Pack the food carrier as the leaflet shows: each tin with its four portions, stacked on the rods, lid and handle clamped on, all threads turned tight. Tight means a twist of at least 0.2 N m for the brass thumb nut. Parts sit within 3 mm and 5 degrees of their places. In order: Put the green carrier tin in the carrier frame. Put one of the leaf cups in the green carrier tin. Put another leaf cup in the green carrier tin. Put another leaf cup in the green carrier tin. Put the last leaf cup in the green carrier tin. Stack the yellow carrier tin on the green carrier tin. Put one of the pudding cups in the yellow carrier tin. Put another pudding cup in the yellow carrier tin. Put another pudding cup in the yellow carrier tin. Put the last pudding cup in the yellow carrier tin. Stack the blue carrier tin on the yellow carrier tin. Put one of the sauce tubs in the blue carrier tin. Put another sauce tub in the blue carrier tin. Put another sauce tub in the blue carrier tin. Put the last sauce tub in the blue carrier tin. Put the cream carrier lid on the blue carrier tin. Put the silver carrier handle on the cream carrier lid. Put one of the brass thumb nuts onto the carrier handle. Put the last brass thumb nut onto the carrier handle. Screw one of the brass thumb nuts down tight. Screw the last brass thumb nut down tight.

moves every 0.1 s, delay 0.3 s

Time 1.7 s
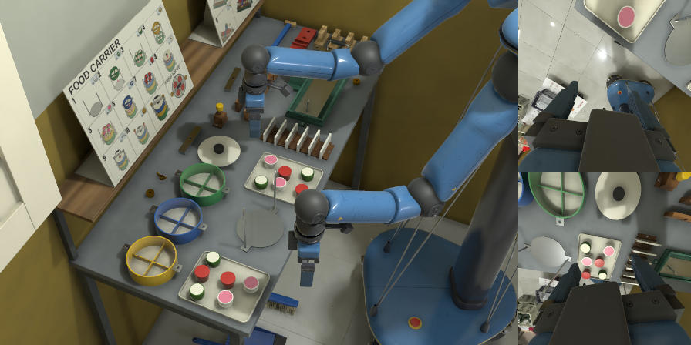C548 R497829588500600500502500600094e574784606 L529839473500600500502500600094e600805500

hold
R500497500 L500497500
R500490500e500491500 L500490500e500491500
R500482500e500482500 L500482500e500482500
R501477500e500479500 L501477500e500478500
R502477500e500480500 L501477500e500479500
R501479500e500480500 L501479500e500480500
R500486500e501482500 L500485500e501482501
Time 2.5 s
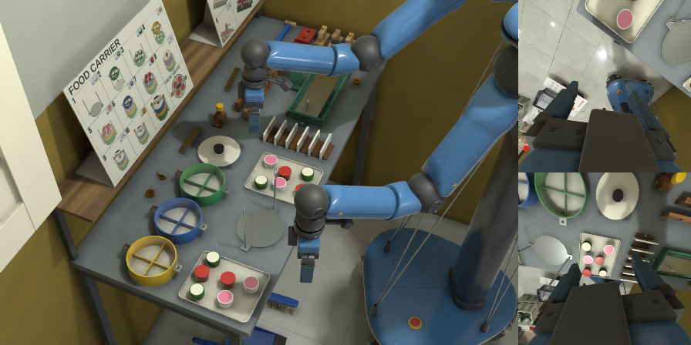C548 R497823588500600500502500600094e573780606 L529833473500600500502500600094e600801500

Le501490501
hold
hold
hold
hold
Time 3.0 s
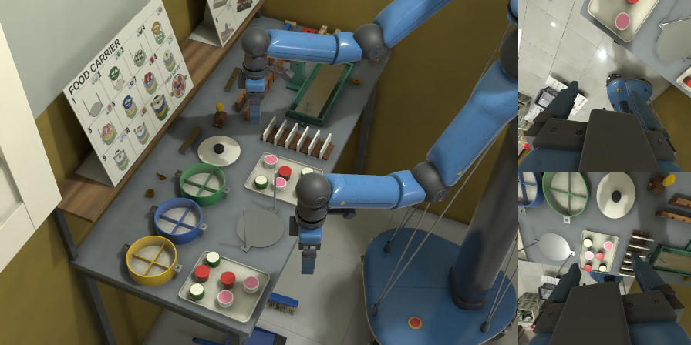C548 R497816588500600500502500600094e574770606 L529825473500600500502500600094e600791500

hold
B501505496
B503513491
B506522485
B508530479
B509537474
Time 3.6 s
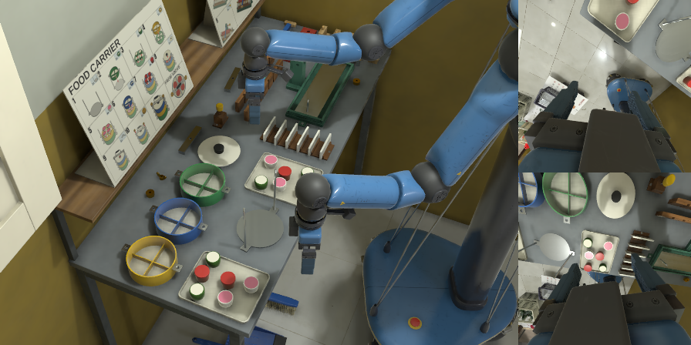C548 R497816588500600500503500600094e574771606 L529825473500600500503500600094e600791500

R499500497 B511544470
B514550465
B515555461
B516558458
B517561456
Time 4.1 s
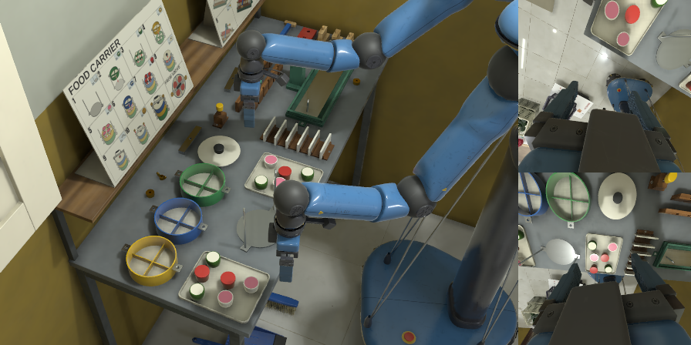C548 R494816584500600500512500599094e572771595 L515826466500600500511500599094e589791487

B518564455
B518565454
B518565454
B518563455
B517560457
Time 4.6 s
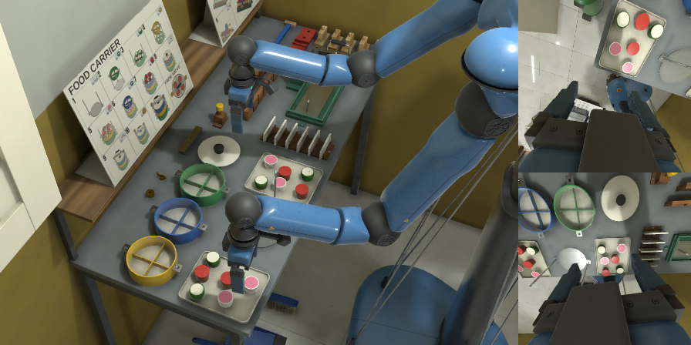C548 R489816579500600500526500597094e566771576 L492825459500600500526500597094e565791467

B515556460
B514552463
B512546467
B510540472
B508533477
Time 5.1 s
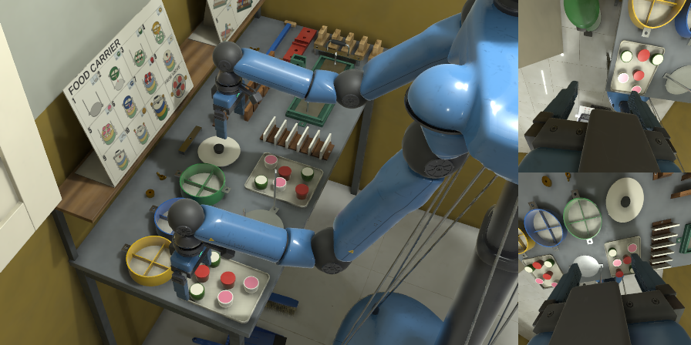C548 R480816572500600500544500590094e557771558 L461826455500600500544500590094e537791451

B507525482
B504517488
B502508494
hold
hold
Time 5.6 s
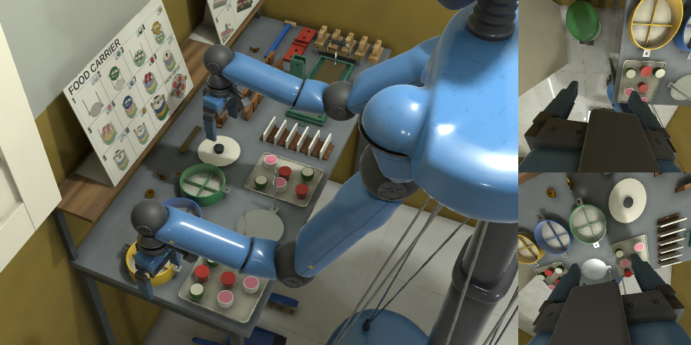C548 R475816570500600500552500585094e550771548 L445826455500600500552500585094e519791443

hold
hold
hold
hold
hold
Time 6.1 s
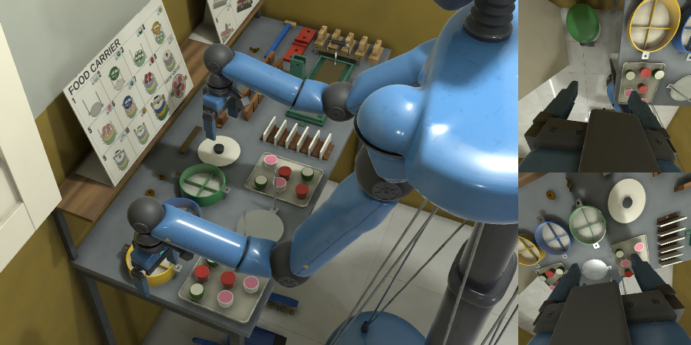C548 R475816571500600500554500584094e550771547 L443825456500600500554500584094e518791443

hold
hold
R500504501501500502460 L503503502500502500460
R498509502502499503460 L504508504500505500500
R497517504504498506460 L507514507500509500500
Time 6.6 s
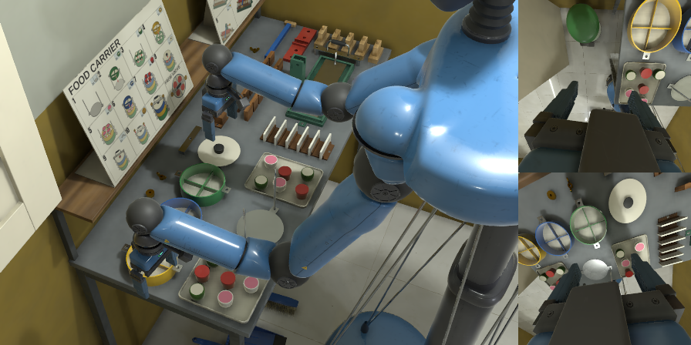C548 R474816570500600500554500584094e550771547 L442826455500600500553500585094e517791442

R495526507506497509500 L511521511500513500500
R494535509507497512500 L516529516500517500500
R492541510508496515500 L518534519500521501500
R492544511509496517500 L519536520500523501500
R492544512509496517460 L520537520500523500500
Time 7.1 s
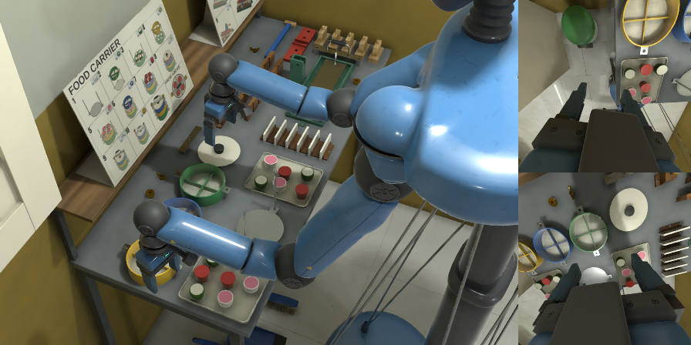C548 R473822572493600504552500586094e554775546 L445831458500600500562500578064e521793443

R491543511509495517460 L519537519500522500500
R491541509509496517463 L517534518501521500500
R493535507507497514500 L514528515501517500500
R495527506505497511500 L510521511500513500500
R497519504503498507500 L507515506500508500500
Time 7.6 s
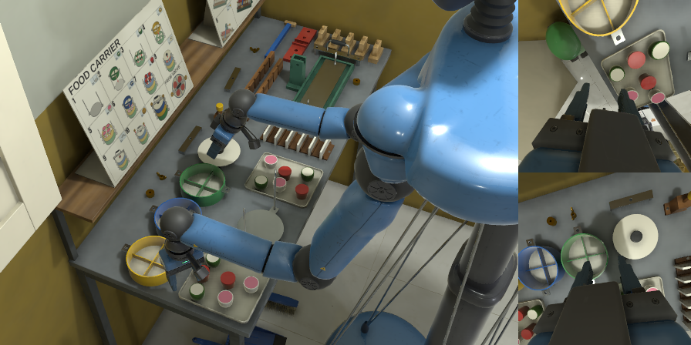C548 R468848578462591518544500590041e566785543 L456852470500600499590500543054e531796444

R499513501501499503500 L503511502
hold
R500501500 L500501500
hold
hold
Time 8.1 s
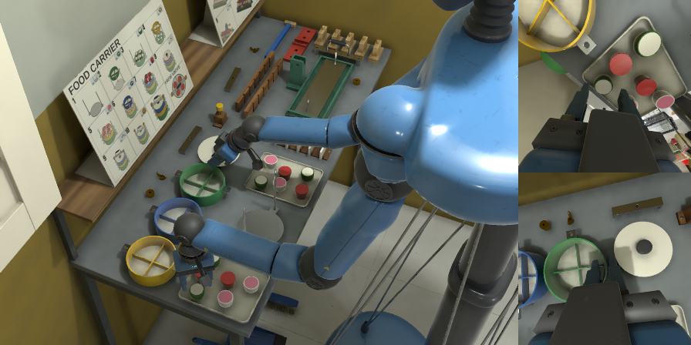C548 R466862581446581523540500592019e568786543 L461864475500600500597500523054e534797445

R500503500
R500508500
R499513500
R499517500
R500515500
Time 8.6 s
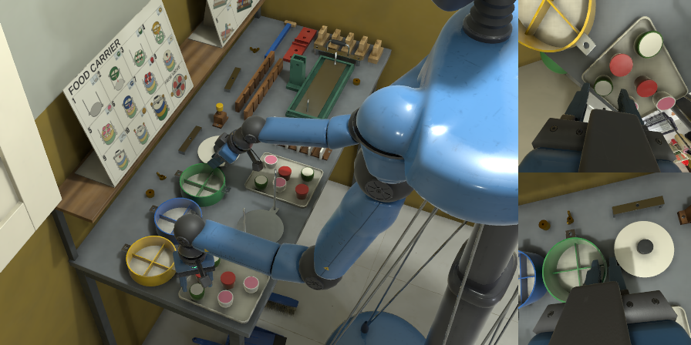C548 R466863581446581523540500592019e568786543 L461864475500600500597500523054e534797445

R500509499500501500482
R502506499
hold
hold
hold
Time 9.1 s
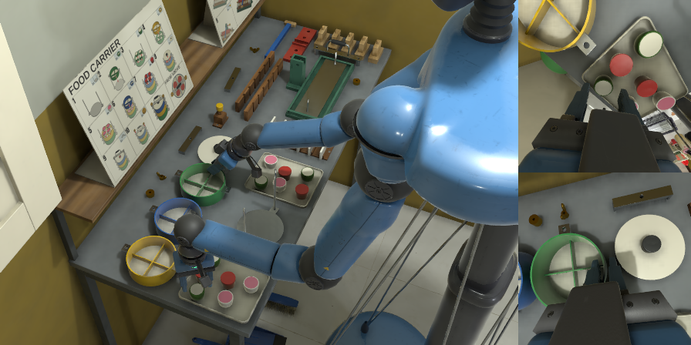C548 R465870581446581523540500591019e562782545 L461864475500600500597500523054e534797445

hold
R500499500
R500494500
R500486500
R499473500
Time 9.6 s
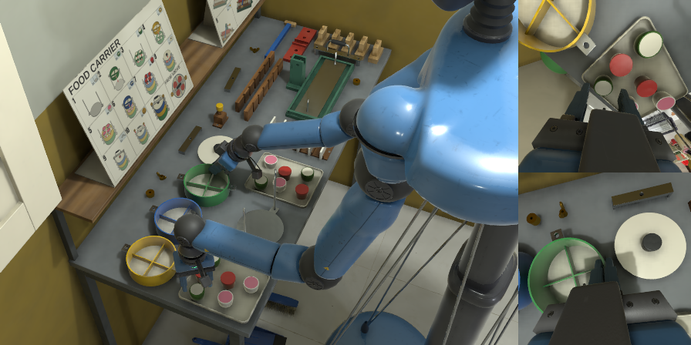C548 R465870581446581524541500591007e562782545 L461864475500600500597500523054e534797445

R500464500500500501500
R501466498500499501500
R501474495500498501500
R501482492500492501500
R501486488500484500500
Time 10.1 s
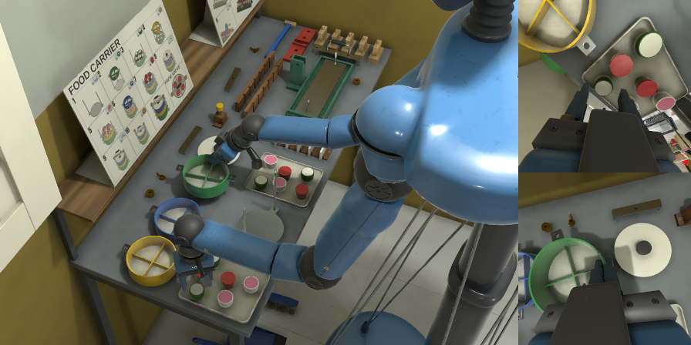C548 R465858581446581524540500592007e569787542 L461864475500600500597500523054e534797445

R503485481499476500500
R506482474499470500500
R508481470499467501500
R509480469499466501500
R509481468499465500500
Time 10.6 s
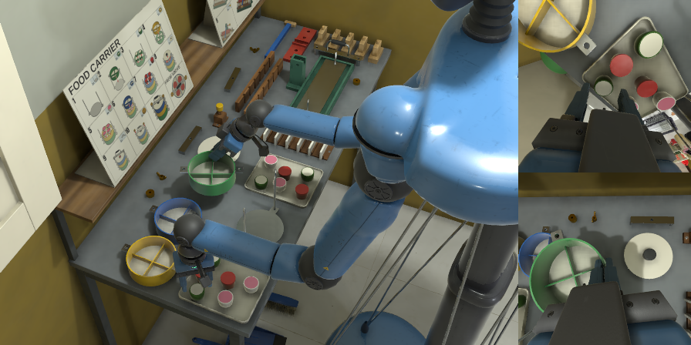C548 R466849575442581510518500598007e575790541 L461864475500600500597500523054e534797445

R509481469499464499500
R510481470498465499500
R511481471498466499500
R512484474499470499500
R512487479499475500500
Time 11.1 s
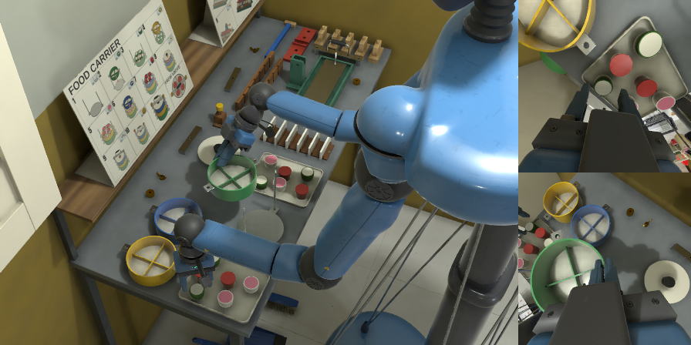C548 R472838556451581468447501585007e575790543 L461864475500600500597500523054e534797445

R511491484499484500500
R512494487499492499500
R519497485
R524499483
R519503486
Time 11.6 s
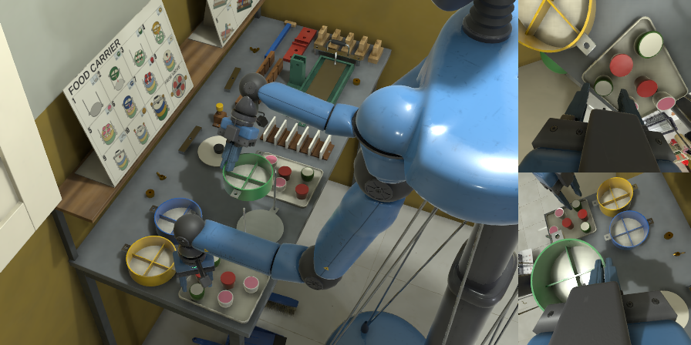C548 R479831544470580449416503554007e570787545 L461864475500600500597500523054e534797445

R512506493
R505504498
hold
hold
hold
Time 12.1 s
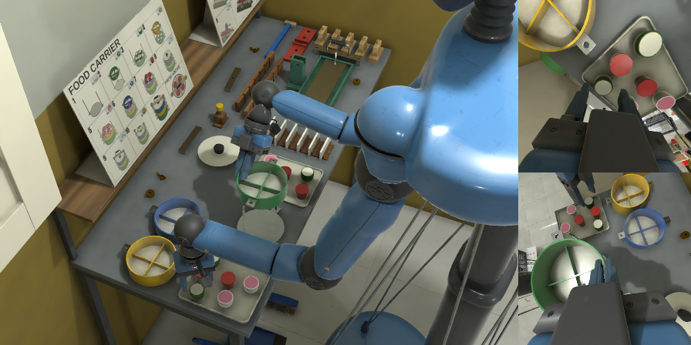C548 R488832538471580448415503553007e579792540 L461864475500600500597500523054e534797445

R501499500500503500500
R502499501501506500500
R502499502501510500500
R501499502501513500500
R501500502500511499500
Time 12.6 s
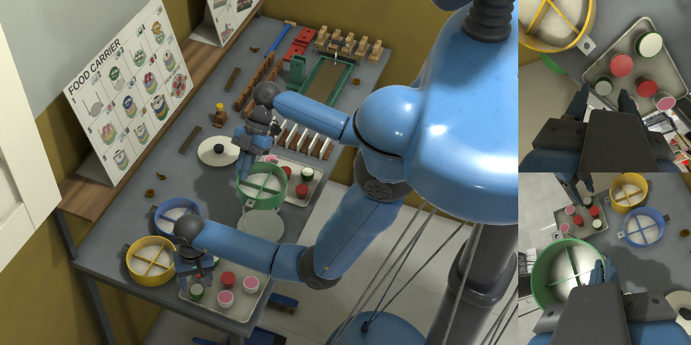C548 R488832538469581449417503555007e580792540 L461864475500600500597500523054e534797445

R501500501500508499500
R501502501
R500505500500501500500
R500510500
R501514500
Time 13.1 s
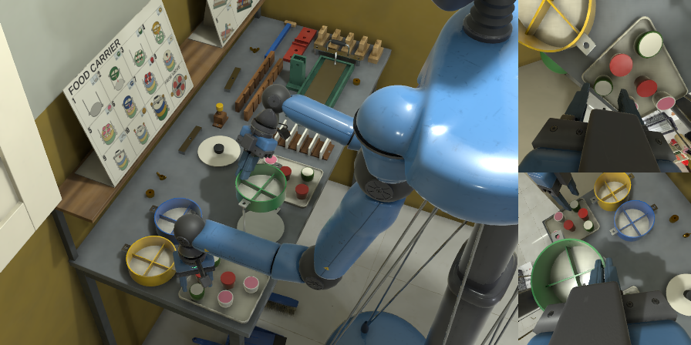C548 R488833539461581457429502570007e585795537 L461864475500600500597500523054e534797445

R501516500 L500500500500501500500
R501518500 L500500499500503500500
R501526500 L500501499500503500500
R500534500 L500504500500502500500
R500538500 L500507500
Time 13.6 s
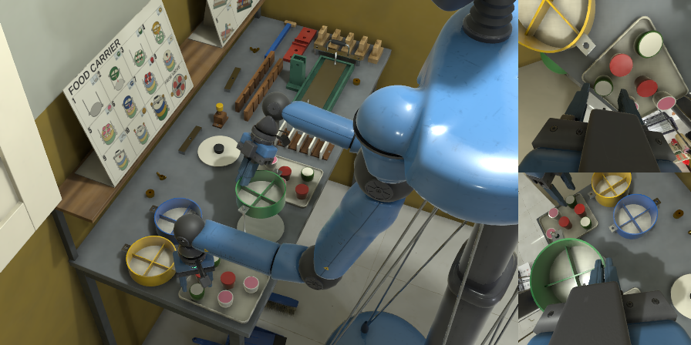C548 R488839539461581457429502570007e586795537 L461864475500600500597500522054e534797445

R501538500 L500509500
R501536500 L500509500
R500531500 L500507500
R500522500 L500506499
R501513500500500500510 L500506499500500501482
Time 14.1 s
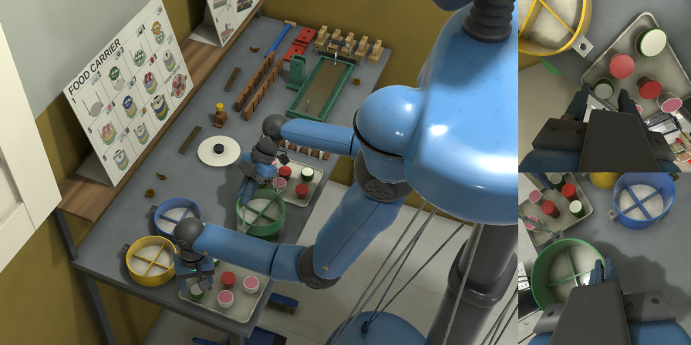C548 R488860539461581457429503570007e585795537 L460868475500600500598500519054e534797445

R501506500500500500508
hold
hold
hold
hold
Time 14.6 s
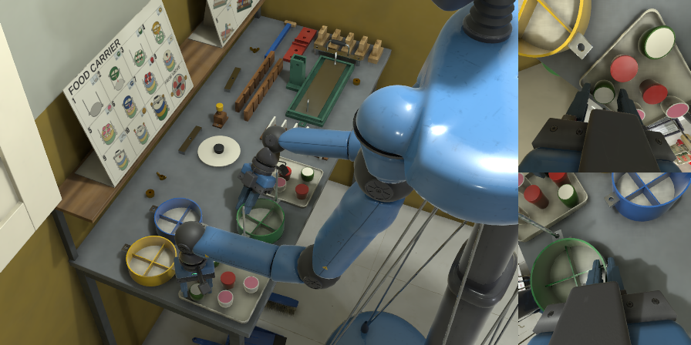C548 R488869539461581457429502570016e582793539 L460871475499600500598501519044e533797445

R500499500 L500499500500500500497
R500494500 L500494500
R500487501500500500539 L501487501
R501480504501501500500 L503477502
R502475509502501499500 L507470505
R504474519504503496500 L519475514
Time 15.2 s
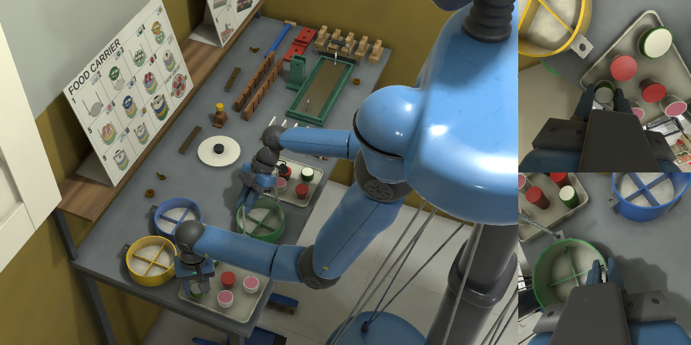C548 R488867539461581457429503570015e582794539 L460869475499600500598501519037e534797445

R507476530506505493500 L531484523
R514479539508507491500 L538489528
R522483541510508489500 L540490531
R534494536510508488500 L542491532
R543505529509508488500 L542491531
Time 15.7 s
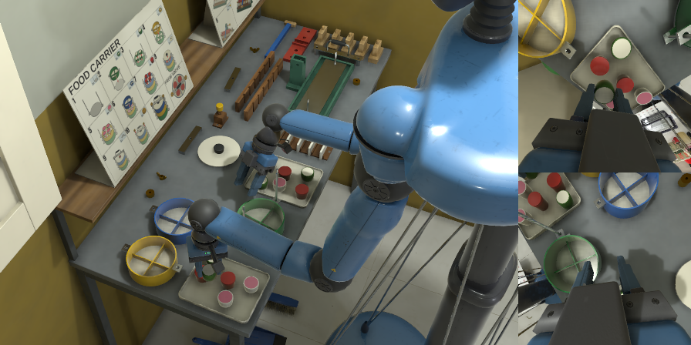C548 R491854550465587466433502574053e585794539 L470857483499600500598501519037e540798444

R549513523508507488500 L542491531
R550515520508507489500 L542491532
R550516519508507489500 L538492533
R550516519507507488500 L531494535
R544514517506506489500 L517499537
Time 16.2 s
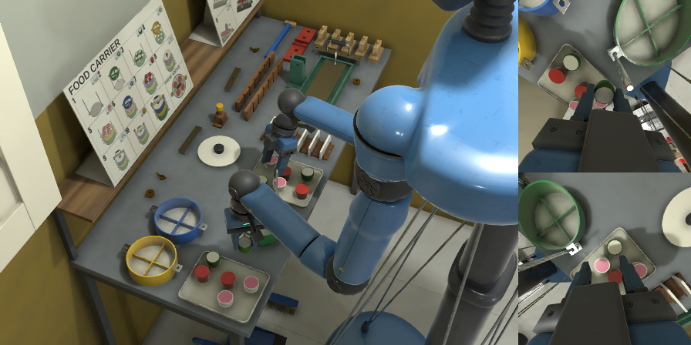C548 R512854568481597486446501584054e592797538 L493852500499600499598501519037e549799443

R536512514505505491500 L504503536
R523512509503503494500 L499507525
R511511504501501497500 L499508512
L499505504
hold
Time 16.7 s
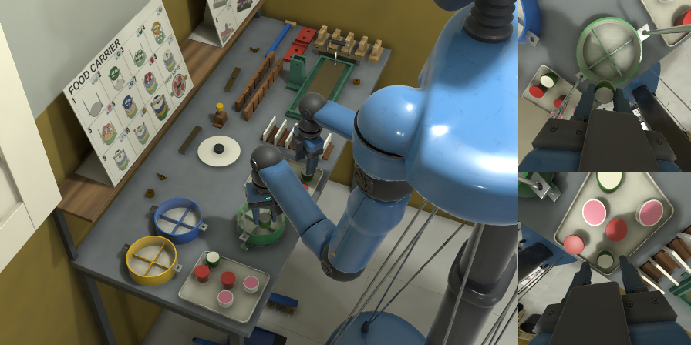C548 R535862577498600499456500590054e603799534 L504851519499600499598501519037e547798451

R500500499
hold
L500501500
R500502500 L500504500
R499504500 L500509500
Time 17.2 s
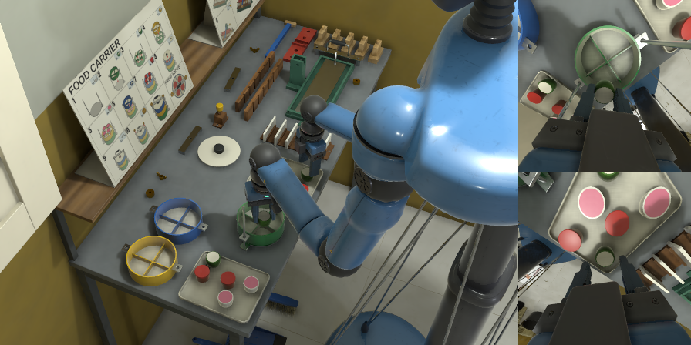C548 R537864577500600499456500590054e603799534 L503853521499600500598501519037e545798453

R499506500 L500518500
R500508499 L500525499
R500510499 L500526499501500500500
R500509500 L500523500
R500507500 L500517500
